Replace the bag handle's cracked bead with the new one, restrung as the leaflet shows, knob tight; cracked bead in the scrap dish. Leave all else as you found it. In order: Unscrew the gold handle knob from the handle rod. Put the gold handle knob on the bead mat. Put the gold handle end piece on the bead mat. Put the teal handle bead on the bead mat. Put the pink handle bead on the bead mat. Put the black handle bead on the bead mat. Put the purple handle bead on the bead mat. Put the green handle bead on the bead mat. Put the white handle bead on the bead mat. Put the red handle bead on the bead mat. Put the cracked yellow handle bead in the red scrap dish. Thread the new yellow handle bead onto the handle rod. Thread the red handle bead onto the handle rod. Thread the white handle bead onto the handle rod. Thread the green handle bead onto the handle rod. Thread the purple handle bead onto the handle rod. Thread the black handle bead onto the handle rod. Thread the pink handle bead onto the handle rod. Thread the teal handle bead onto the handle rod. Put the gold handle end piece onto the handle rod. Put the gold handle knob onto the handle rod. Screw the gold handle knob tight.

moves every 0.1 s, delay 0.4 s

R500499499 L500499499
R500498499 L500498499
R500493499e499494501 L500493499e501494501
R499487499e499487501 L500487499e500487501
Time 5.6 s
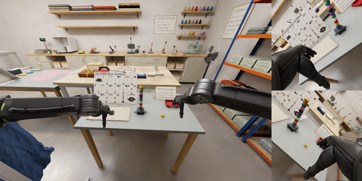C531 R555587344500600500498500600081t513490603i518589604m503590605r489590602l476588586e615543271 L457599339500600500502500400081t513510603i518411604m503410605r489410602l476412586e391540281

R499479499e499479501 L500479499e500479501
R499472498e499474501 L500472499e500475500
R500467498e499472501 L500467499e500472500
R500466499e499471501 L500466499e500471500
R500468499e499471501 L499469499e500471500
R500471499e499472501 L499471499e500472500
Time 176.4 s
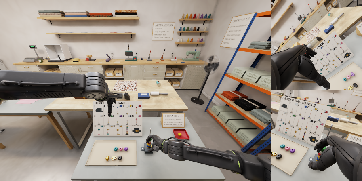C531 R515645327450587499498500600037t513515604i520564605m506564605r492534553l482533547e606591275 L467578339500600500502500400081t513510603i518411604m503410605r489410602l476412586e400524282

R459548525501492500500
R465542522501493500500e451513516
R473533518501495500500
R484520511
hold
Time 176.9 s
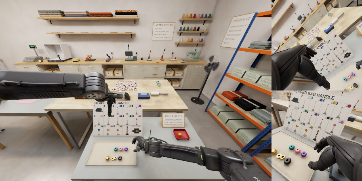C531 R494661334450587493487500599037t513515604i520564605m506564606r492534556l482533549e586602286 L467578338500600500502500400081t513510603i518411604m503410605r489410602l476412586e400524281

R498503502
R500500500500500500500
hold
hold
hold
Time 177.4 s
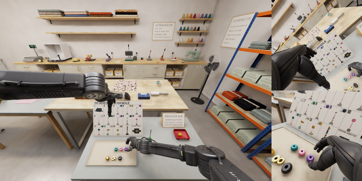C531 R484673340451587490480500598037t513515604i520564605m506564606r492534556l482533550e572606290 L467578338500600500502500400081t513510603i518411604m503410605r489410602l476412586e400524281

R498506499
R496512498
R494516497
R494515496
R495510497
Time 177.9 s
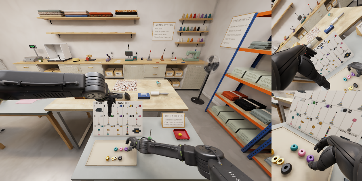C531 R483673340451587490480500598037t513515604i520564605m506564606r492534556l482533550e571606290 L467578338500600500502500400081t513510603i518411604m503410605r489410602l476412586e400524281

R497505498
hold
hold
hold
hold
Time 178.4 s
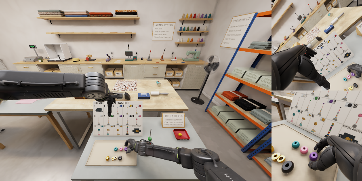C531 R481679340451587490480500598037t513515604i520564605m506564606r492534556l482533550e567609289 L467578338500600500502500400081t513510603i518411604m503410605r489410602l476412586e400524281

hold
R501500499t499505500i500494500m500494500
Rt499511500i500489500m500488500
Rt500502500i500499500m500498500
R501500499t501507499i500497499m500497499r500500499l501500499
Rt500499500i500495500l501500500
Rt500504499i500496499m500496499
Rt501509498i499495499m499494498r500500498l500500499
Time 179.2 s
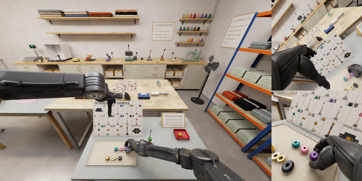C531 R481679340451587490480500598027t512519604i520559606m506559606r492534556l482533550e567609289 L467578338500600500502500400081t513510603i518411604m503410605r489410602l476412586e400524281

R501497499t501515496i499494498m499493498l500500498
R501487499r500500497
R501473499i499493498m500493498l500500498
R504455499t501508498i499495499m500495498r500500498l500500498e519478511
R507442499500501500500r500500498e525471513
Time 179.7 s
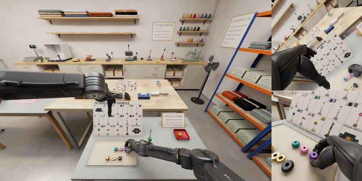C531 R481680340451587490480500598021t513522604i520556605m505555605r492534555l482533549e567609288 L467578338500600500502500400081t513510603i518411604m503410605r489410602l476412586e400524281

R513435499500503500500t501510498i499494499m500494498r500500498l500501498e529467512
R518433499500504500500t501512497r500500498e531466510
R521433499500504500500t501513496i499493498m500493497r500500498l500501498
R521432499500504500500r500501498
R521432499500504500500t501514496i499492498m500492497l500501498
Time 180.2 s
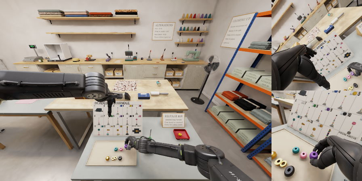C531 R482668340451587491481500598020t513523604i520556605m505555605r492534551l482533546e573604291 L467579338500600500502500400081t513510603i518411604m503410605r489410602l476412586e400524281

R522432499500504500500e526463503
R525434499499504500500e526462501
R530437499499505500500r499501499e528462497
R540447499499504500500e534466488
R551459500500504500500e540471478
